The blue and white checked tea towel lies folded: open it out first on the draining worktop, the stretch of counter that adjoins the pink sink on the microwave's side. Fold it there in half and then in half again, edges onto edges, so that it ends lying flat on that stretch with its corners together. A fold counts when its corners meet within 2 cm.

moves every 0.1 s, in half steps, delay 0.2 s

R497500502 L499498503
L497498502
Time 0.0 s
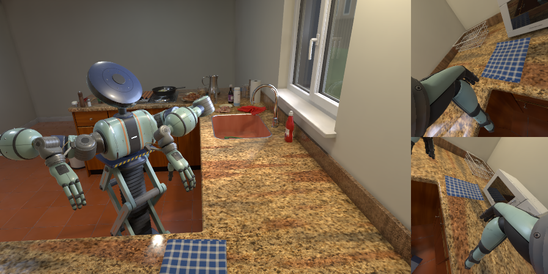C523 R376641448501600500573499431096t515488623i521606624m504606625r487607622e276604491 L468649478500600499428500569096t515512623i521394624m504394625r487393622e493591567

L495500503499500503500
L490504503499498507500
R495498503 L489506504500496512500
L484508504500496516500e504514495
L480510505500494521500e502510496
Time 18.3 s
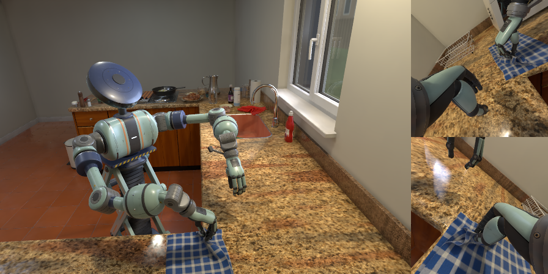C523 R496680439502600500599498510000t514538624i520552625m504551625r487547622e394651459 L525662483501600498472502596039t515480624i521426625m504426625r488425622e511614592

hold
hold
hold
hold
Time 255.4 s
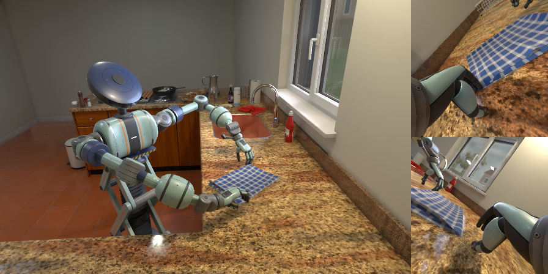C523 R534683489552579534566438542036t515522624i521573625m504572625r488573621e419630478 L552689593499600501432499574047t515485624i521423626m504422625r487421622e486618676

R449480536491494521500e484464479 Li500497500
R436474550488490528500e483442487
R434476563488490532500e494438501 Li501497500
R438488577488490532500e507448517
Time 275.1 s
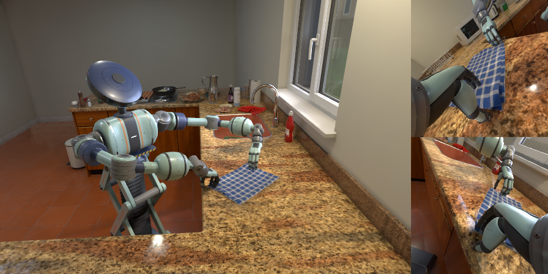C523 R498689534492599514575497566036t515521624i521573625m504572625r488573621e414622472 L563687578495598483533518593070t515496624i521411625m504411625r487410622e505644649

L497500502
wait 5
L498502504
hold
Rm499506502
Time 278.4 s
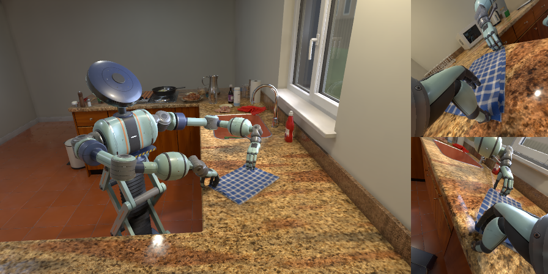C523 R498689534492599514575497566036t515521624i521573625m504573625r488573621e414622472 L560686576492597476531525592070t515496624i521411625m504411625r487410622e504644651

L491492537481474504500
L484492532481474504500
L482494524482476501500
L481496515484478500500
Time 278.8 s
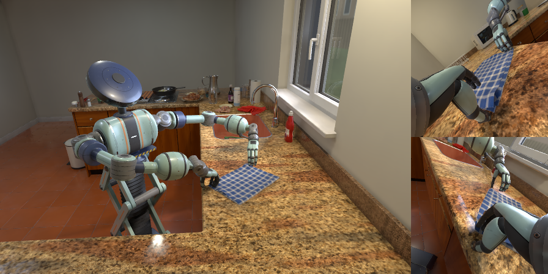C523 R498689534492599514575497566036t515521624i521573625m504573625r488573621e414622472 L561685582494593463514538592070t515496624i521411625m504411625r487410622e499641660

L484498509489486501500
Rm500505502 L489498504494492501500
L490498503496494500500
L491500505497496499500
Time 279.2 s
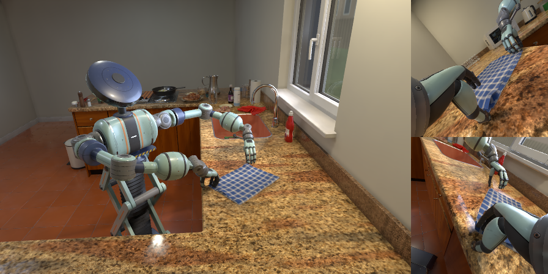C523 R498689534492599514575497566036t515521624i521573625m504573625r488573621e414622472 L558684584499589454501546589070t515496624i521411625m504411625r487410622e494631669

L491500505498498501500
L490500506
L490500506497498502500
L489498509495498503500
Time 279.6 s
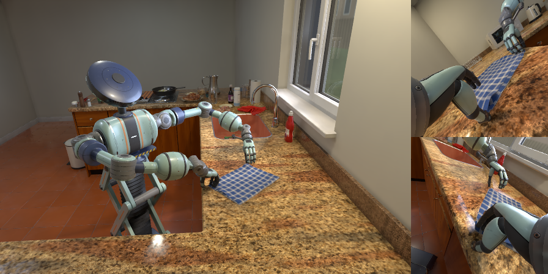C523 R498689534492599514575497566036t515521624i521573625m504573625r488573621e414622472 L558684584501588453499547588070t515496624i521411625m504411625r487410622e493628670

L488476500487496501500e501524495
L480478486477486508500e486560512
L482492489482482505500e476576518
Rm499504502 L481494499482476505500e473570525
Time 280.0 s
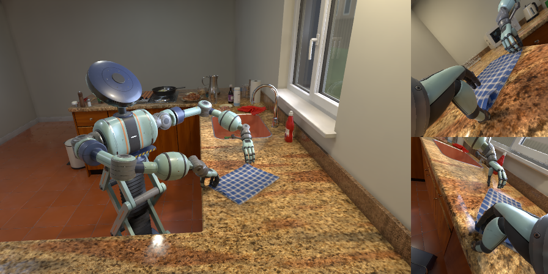C523 R498689534492599514575497566036t515521624i521573625m504573625r488573621e414622472 L557684585502589454501546589068t515494625i521411625m504411625r487410622e493626671

Le469556527
hold
hold
hold
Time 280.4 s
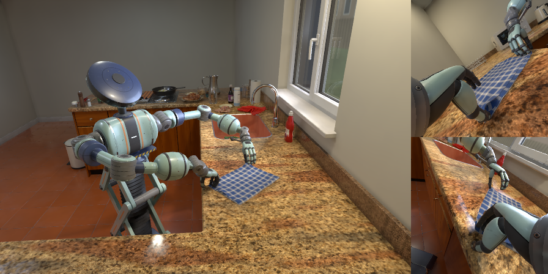C523 R498689534492599514575497566036t515521624i521573625m504573625r488573621e414622472 L557684581502585447492553585068t515494625i521411625m504411625r487410622e491634672

Lt500503500
L490492499t500503500
Rm500504502
hold
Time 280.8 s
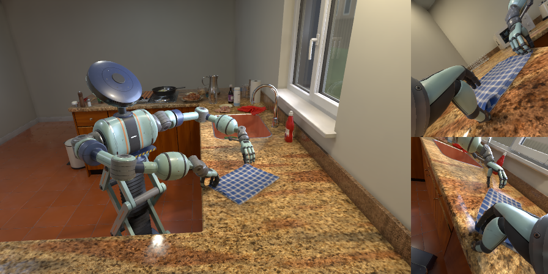C523 R498689534492599514575497566036t515521624i521573625m504573625r488573621e414622472 L556684583506585447490553584070t515496625i521411625m504411625r487410622e487638675

hold
hold
hold
L489496504
Lt500500499
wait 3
L489492501503492501500
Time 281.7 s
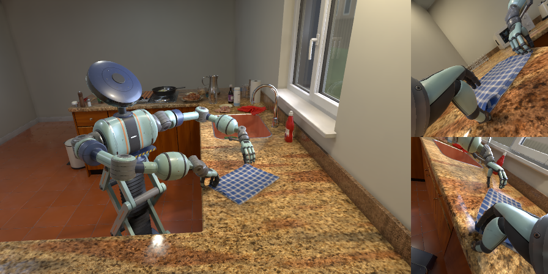C523 R498689534492599514575497566036t515521624i521573625m504572625r488573621e414622472 L556684583506585447491553584070t515496624i521411625m504411625r487410622e487638675

L490488499506482503500
L489486497509476504500t500500501
L492486498514472504500
L494488497514470504500
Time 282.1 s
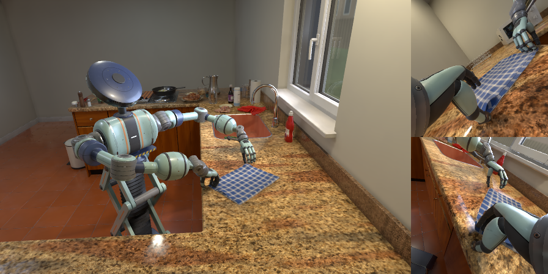C523 R498689534492599514575497566036t515521624i521573625m504572625r488573621e414622472 L556684583508586450484550585070t515496624i521411625m504411625r487410622e485639677

L498488497510468506500e514476492
L500492496509468508500e518480487
L501494497509470508500e522480485
L499498498509470508500
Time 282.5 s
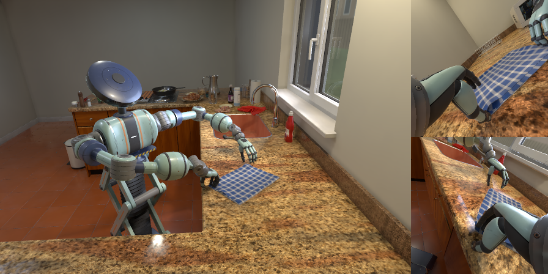C523 R498689534492599514575497566036t515521624i521573625m504572625r488573621e414622472 L556682583515592463463540584070t515496625i521411625m504411625r487410622e482638680

Rm500505502 L499500498509468508500
L501498497509468508500e532482475
L502500499508468509500
L504500502508466509500
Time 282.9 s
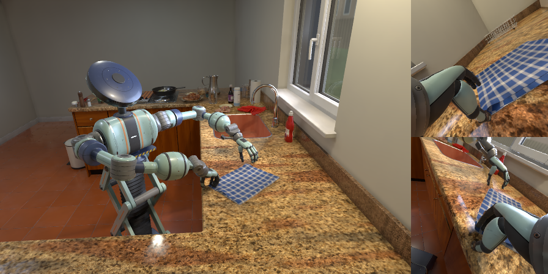C523 R498689534492599514575497566036t515521624i521573625m504572625r488573621e414622472 L557682582517595474441531575070t515496625i521411625m504411625r487410622e482637679

L502504503508468509500
L502504503508468509500
L503502501508466509500
L503502501508466509500
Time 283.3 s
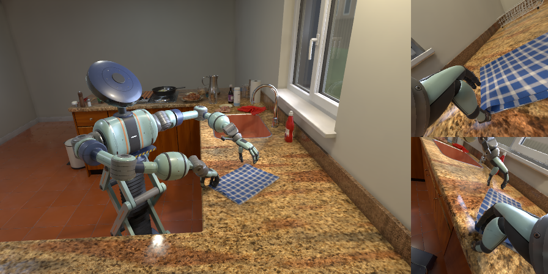C523 R498689534492599514575497566036t515521624i521573625m504573625r488573621e414622472 L558683583515598486421521557070t515496625i521411625m504411625r487410622e486636677

L503502501508468509500
Rm499504502 L501502502507472508500
L502502503506476506500
L499502503503486505500
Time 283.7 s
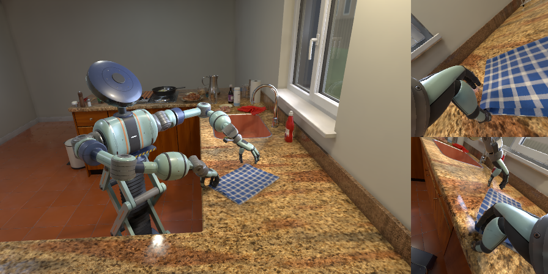C523 R498689534492599514575497566036t515521624i521573625m504573625r488573621e414622472 L559684583511599495408512536070t515496625i521411625m504411625r487410622e492629672

L499500503
hold
hold
hold
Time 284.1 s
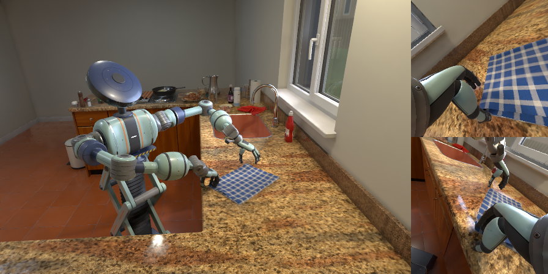C523 R498689534492599514575497566036t515521624i521573625m504572625r488573621e414622472 L559684583509600498404509528070t515496625i521411625m504411625r487410622e495625668

hold
hold
L499498505
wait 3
Rm500505502 L502502503
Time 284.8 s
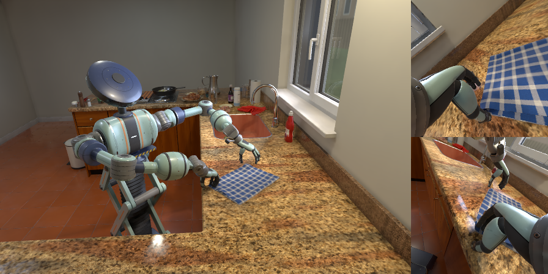C523 R498689534492599514575497566036t515521624i521573625m504572625r488573621e414622472 L559684583509600497404509528070t515496625i521411625m504411625r487410622e495625668

L505504501
L507504501
L506504499
L507502501
L507502501
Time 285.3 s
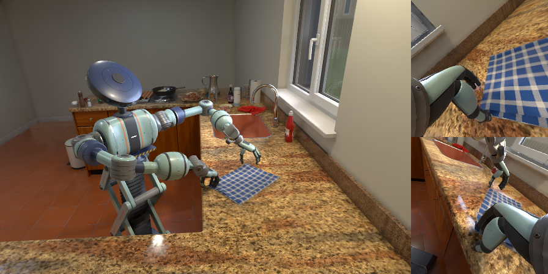C523 R498689534492599514575497566036t515521624i521573625m504572625r488573621e414622472 L560685583509600498404509528070t515496625i521411625m504411625r487410622e495624667

L505502501
L504504500
L504504500
L505504501
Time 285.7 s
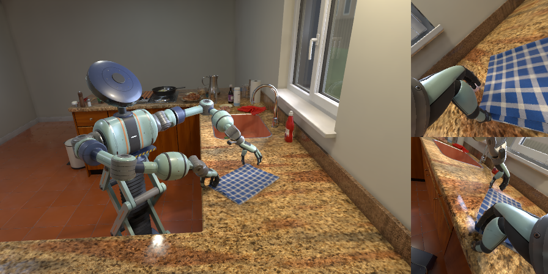C523 R498689534492599514575497566036t515521624i521573625m504572625r488573621e414622472 L562686582509600498404509528070t515496625i521411625m504411625r487410622e496623666

L508504502
L507504501
hold
Rm499505501
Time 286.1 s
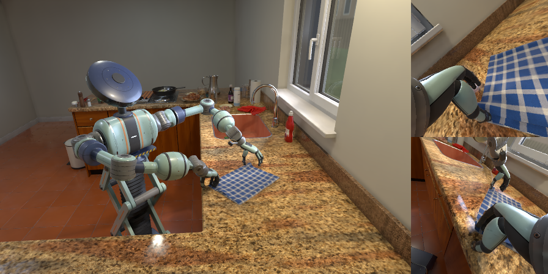C523 R498689534492599514575497566036t515521624i521573625m504572625r488573621e414622472 L564687581509600498404509528070t515496625i521411625m504411625r487410622e498621664

hold
hold
Rm499504502 L500500504
L500502504
hold
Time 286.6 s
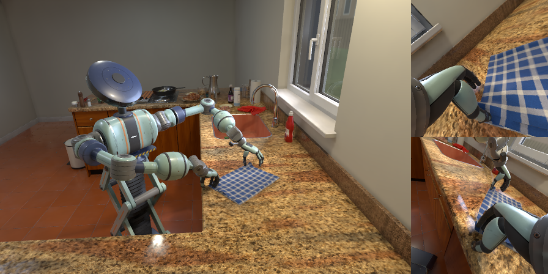C523 R498689534492599514575497566036t515521624i521573625m504573625r488573621e414622472 L564687581509600497404509528070t515496625i521411625m504411625r487410622e498621664

hold
L499498505
L498498508
Rm500504503 L497500511
L497500511
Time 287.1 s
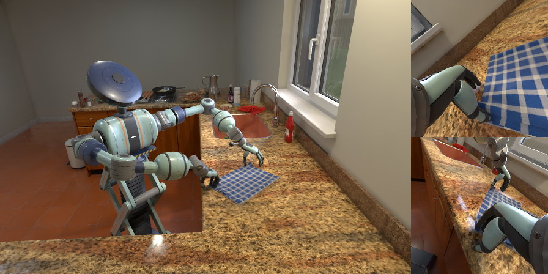C523 R498689534492599514575497566036t515521624i521573625m504573625r488573621e414622472 L565688581509600497404509528070t515496625i521411625m504411625r487410622e498621664

L497498511
hold
L497498506
hold
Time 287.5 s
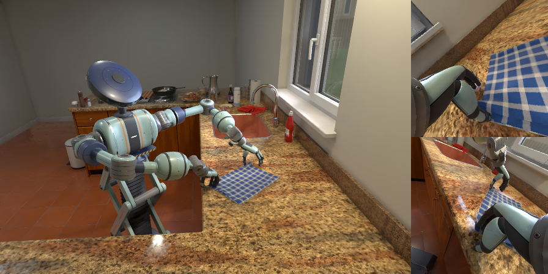C523 R498689534492599514575497566036t515521624i521573625m504572626r488573621e414622472 L564688583509600497404509528070t515496625i521411625m504411625r487410622e497622665

hold
hold
L492498507500504500500
Rm500505501 L483496507500510500500
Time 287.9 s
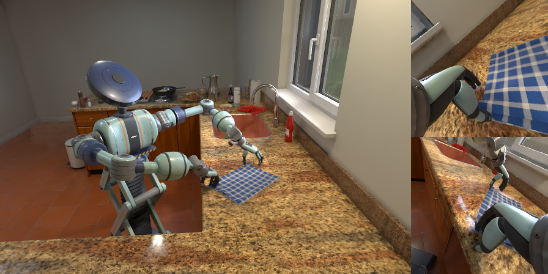C523 R498689534492599514575496566036t515521624i521573625m504572626r488573621e414622472 L564688583509600497404509528070t515496625i521411625m504411625r487410622e497623666

L471492505498520497500
L463490503498530492500
L463492503498534492500
L467494503497532495500
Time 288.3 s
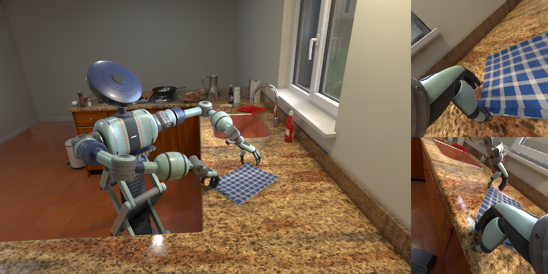C523 R498689534492599514575497566036t515521624i521573625m504573625r488573621e414622472 L560687583510599496409511539070t515496625i521411625m504411625r487410622e494627670

L470496503496532498500
L474496503496530498500
Rm499504502 L483498503499518498500
hold
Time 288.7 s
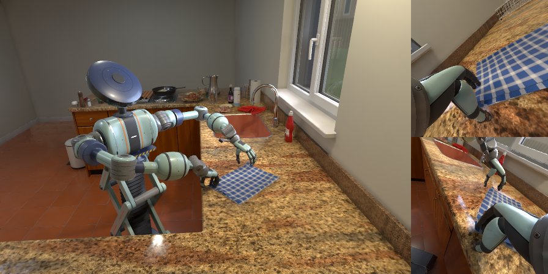C523 R498689534492599514575497566036t515521624i521573625m504573625r488573621e414622472 L554686583513599491420515558070t515496625i521411625m504411625r487410622e486637676

hold
L498498501
hold
hold
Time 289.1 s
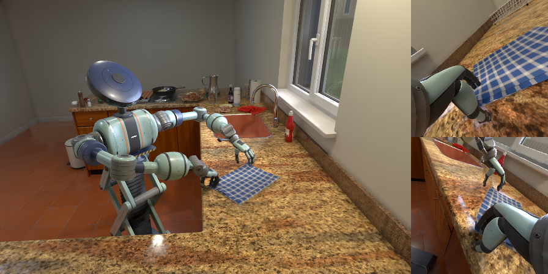C523 R498689534492599514575497566036t515521624i521573625m504573625r488573621e414622472 L552686583513599490425516564070t515496625i521411625m504411625r487410622e484639678

Rm500504503 L522500506501496502500
L545500507502494503500
L548500503
L538500499500498500500
L523498496
